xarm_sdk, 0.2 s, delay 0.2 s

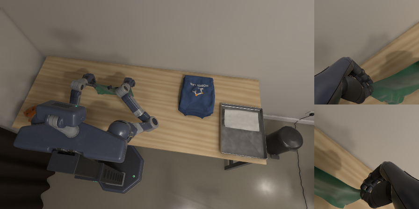R 535 -122 209, 17 -1 -98, 98 0 17, 0, tips 15 35 123, 21 49 125, 4 49 125, -12 47 122, -28 49 109. L 534 158 206, 17 0 -99, -99 0 -17, 0, tips 15 -35 124, 21 -49 125, 4 -47 125, -13 -47 122, -28 -49 109. Base. Camera -171 -457 1460, 42 7 -91, 13 -99 -1
right.set_servo_cartesian([534.5, -121.8, 208.7, 169.9, 0.3, 89.9])
right.set_gripper_position(0)
right.move_thumb(14.7, 35.3, 123.5)
right.move_index(20.7, 49.1, 124.8)
right.move_middle(3.6, 48.7, 124.6)
right.move_ring(-12.3, 47.1, 121.9)
right.move_little(-28.1, 48.7, 109.5)
left.set_servo_cartesian([534.4, 158.1, 206.4, -170.5, 0.0, -90.1])
left.set_gripper_position(0)
left.move_thumb(15.3, -35.2, 123.6)
left.move_index(20.9, -48.7, 125.1)
left.move_middle(4.3, -46.8, 124.5)
left.move_ring(-12.9, -47.2, 121.7)
left.move_little(-27.6, -49.2, 109.2)
base.move(0.0, 0.0, 0.0)

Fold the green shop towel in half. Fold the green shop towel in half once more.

right.set_servo_cartesian([525.2, -121.7, 208.4, 170.3, 0.1, 89.9])
right.move_thumb(16.4, 43.5, 121.1)
right.move_index(20.0, 43.0, 122.6)
right.move_middle(3.8, 47.5, 124.0)
right.move_ring(-12.3, 47.8, 121.9)
right.move_little(-28.0, 48.7, 109.5)
left.set_servo_cartesian([525.2, 158.1, 206.0, -170.5, 0.0, -90.1])
left.move_thumb(16.0, -43.6, 121.2)
left.move_index(20.1, -41.1, 121.9)
left.move_middle(4.4, -45.4, 123.9)
left.move_ring(-12.8, -48.0, 121.7)
left.move_little(-27.5, -49.5, 109.2)
